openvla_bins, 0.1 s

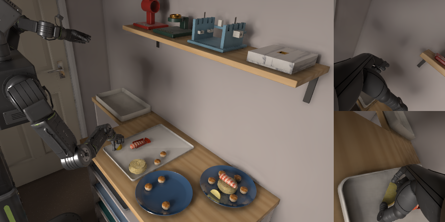R -288 215 1422, 13 89 44, 31 -46 83, 31, tips 13 10 92, 13 70 92, 5 38 53, -8 36 47, -19 35 43. L -418 -383 1264, 92 30 26, 13 39 -91, 81, tips 13 10 103, 18 -89 104, 3 -89 105, -11 -90 102, -24 -88 86. Base. Camera 903, 3 -87 -49

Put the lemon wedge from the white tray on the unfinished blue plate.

130 122 119 128 123 126 53 128 128 128 128 128 128 128 128 128 128 128 128 128 128 128 128 128 128 128 128 128 255 128 128 128 128 128 128 128 128 128 128 128 128 128 128 128 128 128 128
